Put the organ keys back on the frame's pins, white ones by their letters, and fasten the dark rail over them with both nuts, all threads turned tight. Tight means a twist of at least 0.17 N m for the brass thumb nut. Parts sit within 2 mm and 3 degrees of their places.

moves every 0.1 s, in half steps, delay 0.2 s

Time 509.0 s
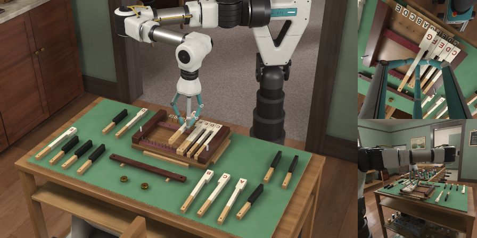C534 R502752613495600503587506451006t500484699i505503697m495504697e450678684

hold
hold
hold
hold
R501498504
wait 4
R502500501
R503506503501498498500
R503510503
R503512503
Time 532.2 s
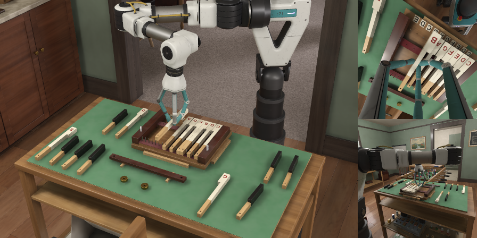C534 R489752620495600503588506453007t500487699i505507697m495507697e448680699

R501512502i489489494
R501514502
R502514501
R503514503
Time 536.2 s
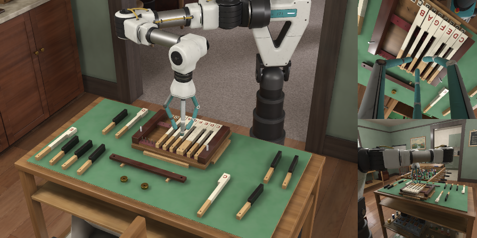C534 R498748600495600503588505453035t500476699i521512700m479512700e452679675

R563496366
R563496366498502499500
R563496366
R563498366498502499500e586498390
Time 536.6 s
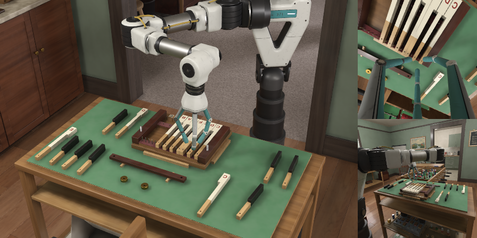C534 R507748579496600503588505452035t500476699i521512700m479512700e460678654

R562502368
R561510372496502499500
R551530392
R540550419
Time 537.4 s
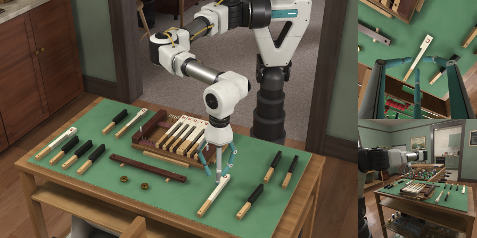C534 R523755543497600502587503451035t500476699i521512700m479512700e486681625

R502512501
hold
hold
hold
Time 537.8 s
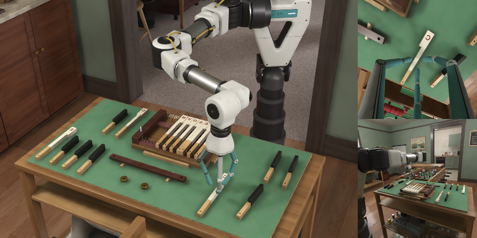C534 R524761541497600502586503450035t500476699i521512700m479512700e487684624

R501516504
R501534504i498499499m501499500e502512499
R501542504t500505499i493496498m506496498e504514499
R502538501t500502500i498498500m502499500
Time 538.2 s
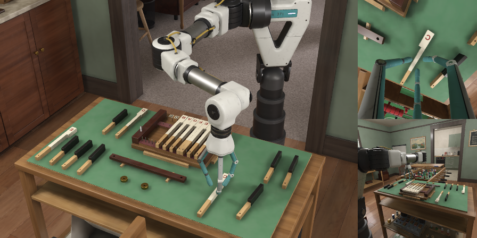C534 R524762541497600502586503450035t500476699i521512700m479512700e487684624

R502526501t500504500i497498500m504498500
Rt500503501i498499501m503499501
R502506501t500504500m503498500
Rt500504499i494497499m505497499
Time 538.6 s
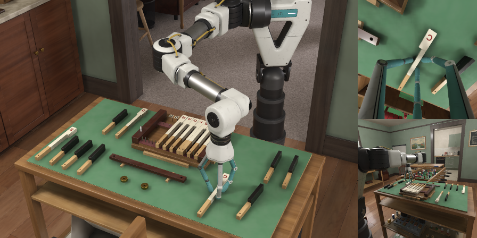C534 R524768541497600502586503450026t500480699i516509699m484510699e487686624

Rt500509497i487493496m512493496
Rt500513495i482490493m517490493
Rt500514495i486490493m515490493
Rt500516495i492490496m509490496
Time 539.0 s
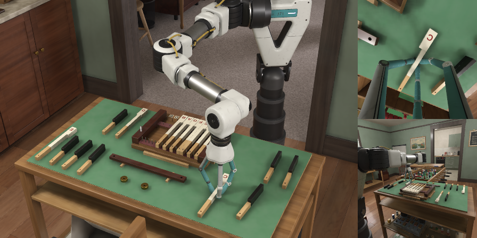C534 R524769541497600502586503450011t500485698i507506698m492506698e488686624

Rm507490496
Rt500514496i493489497m507489497
Ri493488496
hold
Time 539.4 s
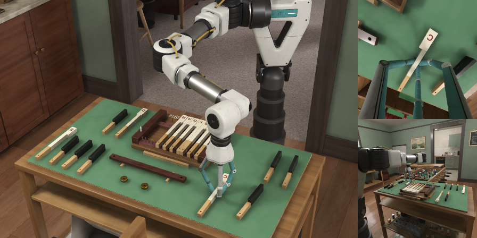C534 R524769541497600502586503450007t500486698i505506697m495506697e488687624

Ri489491494m511491494
R501494504
R501474504
R501450504
R499418511
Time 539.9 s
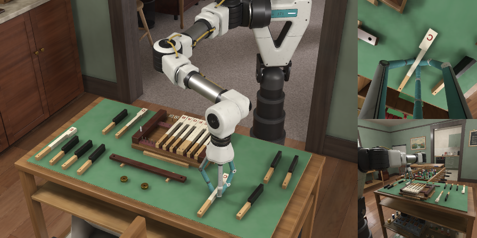C534 R524769541497600502586503450007t500485698i505506697m495506697e488686624

R492396523500498500500
R480396550
R465406578e431462561
R453436606500498500500e413474583
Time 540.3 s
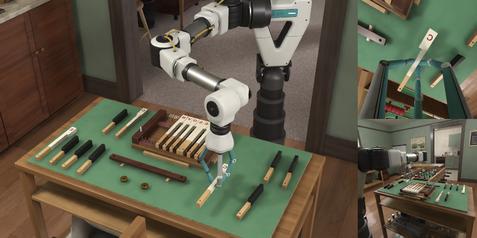C534 R523757543497600501587503450007t500485698i504506697m495506697e486683625

R446464623e406486598
R442484633e406498610
R441494635e415502612
R441498635501498502500e418504621
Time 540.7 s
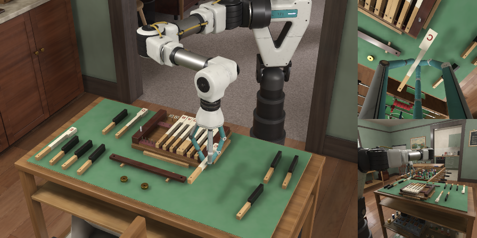C534 R516747558497600500587502451007t500485698i504506697m495506697e474678636

R440498638e425504625
R440498638e432504632
R440496638e441504635
R442496637
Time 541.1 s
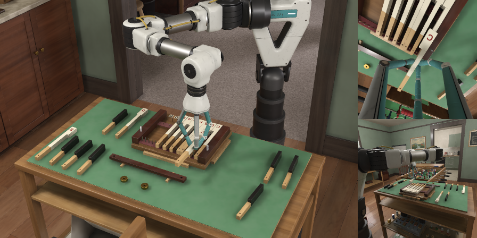C534 R506747579497600500587503452007t500485698i504506697m495506697e461678654

R442498637
R441498635502498499500
R442500631
R447502621501498502500
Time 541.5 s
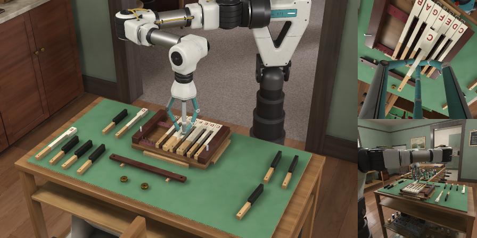C534 R497747600497600500588503452007t500485698i504506697m495506697e452679675

R455506606
R469518576
R483528547
R492528523
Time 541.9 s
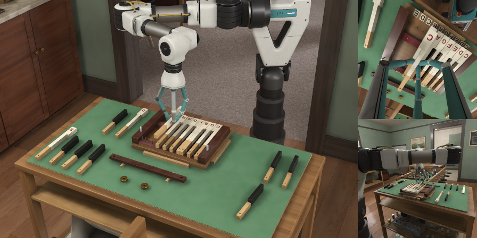C534 R488748618496600499588503453007t500485698i504506697m495506697e448679697

R497520509
R499510504
R501504504
hold
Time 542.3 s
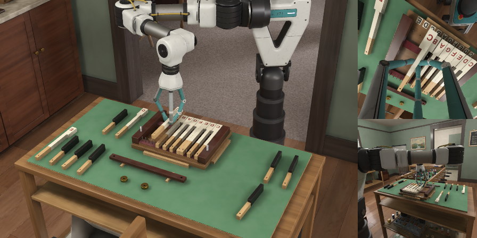C534 R486752622496600500588504453007t500485698i504506697m495506697e448679704

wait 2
R502498501
R504502501
R504506501501498502500
R504510501503498503500
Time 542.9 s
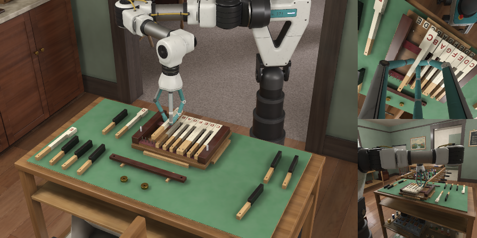C534 R486753622496600500588504453007t500485698i504506697m495506697e448679704

R505512503
R503514503
R503512503
R503508503
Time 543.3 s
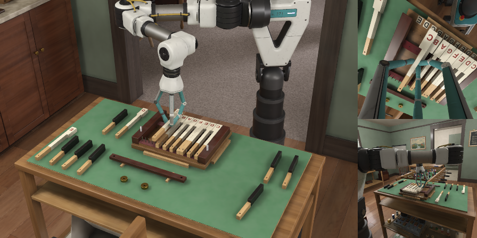C534 R486755622495600501588505454007t500485698i504506697m495506697e448679703

R504504501498502501500
hold
hold
hold
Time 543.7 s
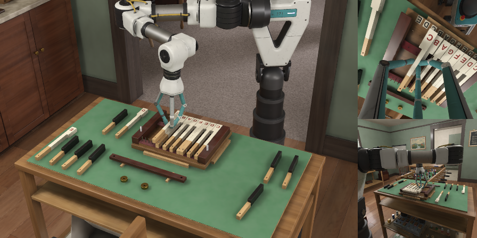C534 R487757622494600501588505453007t500485698i504506697m495506697e448679702

hold
Rt500513496i491492496m509492496
Rt500506498i499497499m501497499
Rt500498500i509502502m491502502
Rt500495501i513505503m487504503
Rt500495501i514505503m486505503
Rt500496501i513505503m488505503
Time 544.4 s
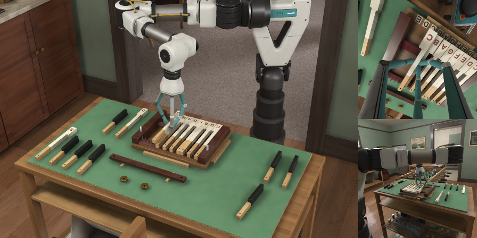C534 R487757622494600501588505453009t500484699i506506697m494506697e448679703

Rt500499500i511504502m491504502
Ri510504503m493504502
hold
hold
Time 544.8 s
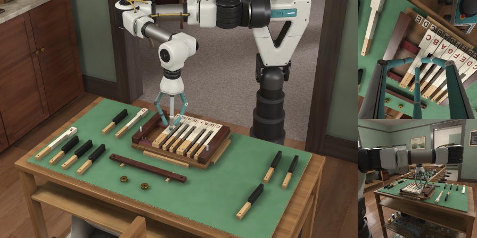C534 R487756622494600500588505453027t500479700i516509698m483509699e448679703

R501500504i507504502
hold
R501494504i506504502m498501501
R503486503
R502480501i503502502m500500501
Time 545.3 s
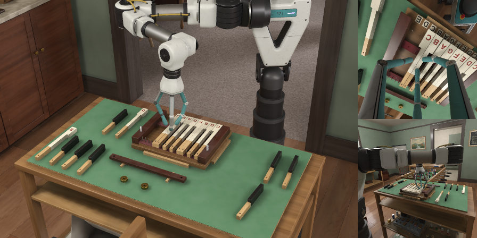C534 R487756622495600500588505453032t500479699i520511699m479512700e448679703

R502474501i499500500m503499499
R502476501i495497499m504498499
R502482501i495497499
R501488502i496498499
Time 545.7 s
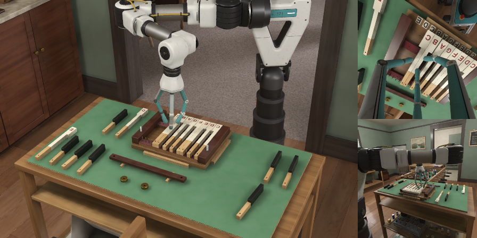C534 R487753622494600501588505453034t500479699i523513701m480512700e448679703

R502492501
hold
hold
hold
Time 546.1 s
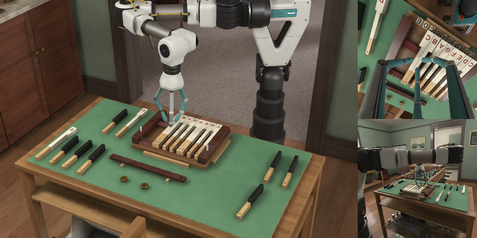C534 R487752622494600501588505453029t500479699i518511700m482511700e448679703

R491484511t500497500i503501500m497501500e499508517
R473474523
R444474542i502501500
R418482561501500498500
R396490576
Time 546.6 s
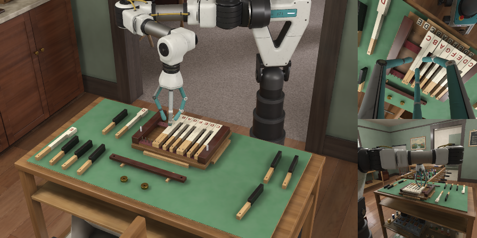C534 R485750623494600501588505453033t500477699i520511700m480511700e448679704

R382494586501500498500e524504626
R377500590499500498500e530506627
R379508589499500498500e533508615
R396528578
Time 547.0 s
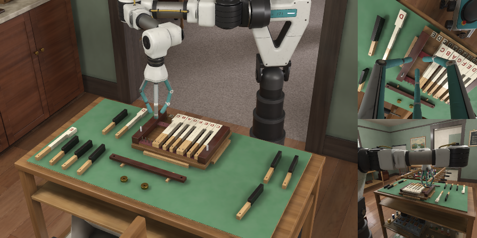C534 R471748633496600501588504453035t500476699i520512700m479512700e450679721

R419550562501502498500
R449560539
R473562521
R490546509
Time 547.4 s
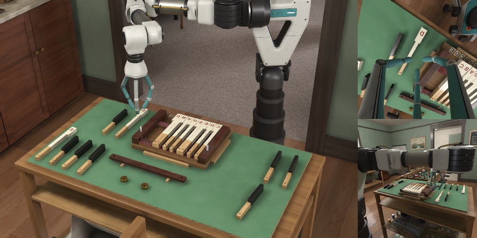C534 R454752645498600501588503453035t500476699i520512700m479512700e455680736

R499528504
hold
R502504501
hold
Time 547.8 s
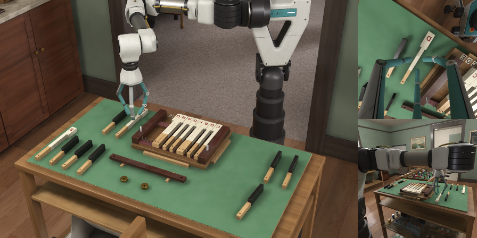C534 R450760648498600502588502452035t500476699i520512700m479512700e456679738

hold
hold
hold
hold
R504498499e499506496
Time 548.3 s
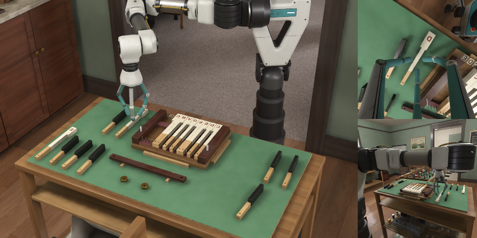C534 R450761648498600501588503452035t500476699i520512700m479512700e456679739

Re499506496
hold
hold
hold
R502514499
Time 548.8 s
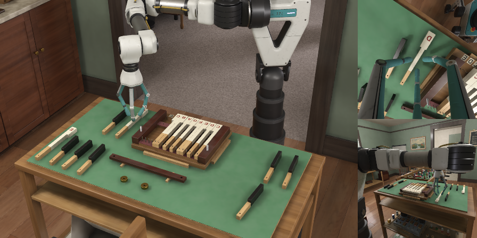C534 R450761647498600501588503452035t500476699i520512700m479512700e456680738

R502530499499498502500t500501500i498499500m502499500
R502538499i499500500m502500500
R502534499t500503500i497499500m503499500
R502524501500500500500t500505500i495497500m505497500
R502514501t500505500
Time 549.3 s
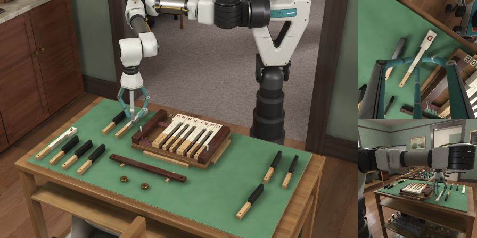C534 R450765647497600501588503453032t500477699i519511700m480511700e455680738

Rt500502500i497498499m504498499
Rt500507498i491495497m510495497
Rt500501500i499500500m501500500
R502498499i498498501
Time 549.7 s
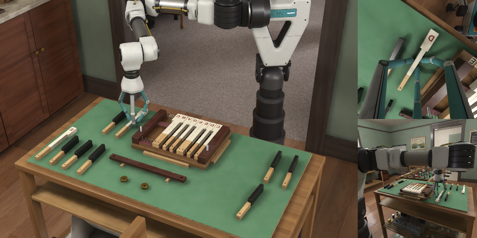C534 R450768647497600501588503453021t500482699i514508699m485508700e455679737

Ri499498501m497501501
Ri500499500m500499500
Rt500507498i494496497m508495497
Rt500512496i487492494m515491494
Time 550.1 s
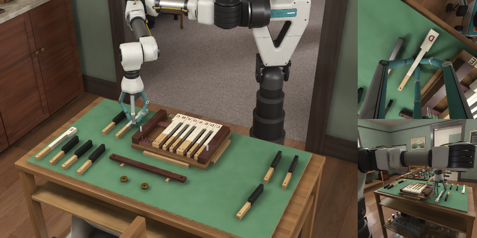C534 R450768647497600501588503453017t500483700i511507700m487508699e455679737

Rt500515495i483490493m517490493
Rt500515494i489490494m510490495
Rt500516495i490490496m509490496
Ri491489496
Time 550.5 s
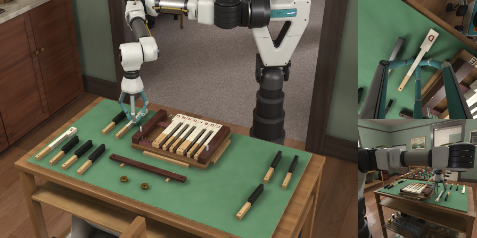C534 R450768647497600501588503453007t500485699i505505697m495505697e455679737

Rt500515495i488490494m512490494
hold
hold
R502478501e501508504
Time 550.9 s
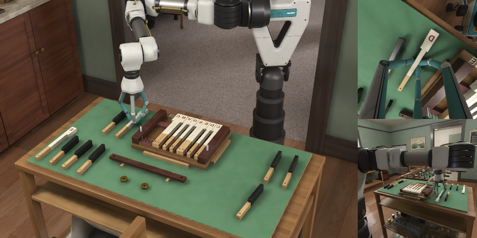C534 R450768647497600501588503453007t500485699i505505697m495506697e455679737

R504456501e502506508
R508426498e502508508
R515406493e499504498
R533396479501500502500e492502481
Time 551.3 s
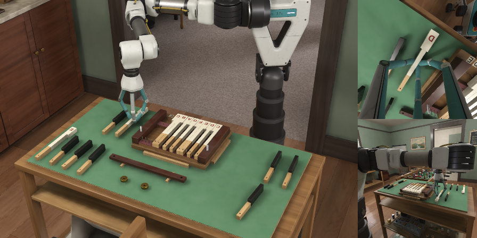C534 R450765647497600501588503453006t500485699i504505697m495505697e455680738

R553400463e484500455
R579426444e476498430
R596454431502498501500e471498413
R604478424e472494400
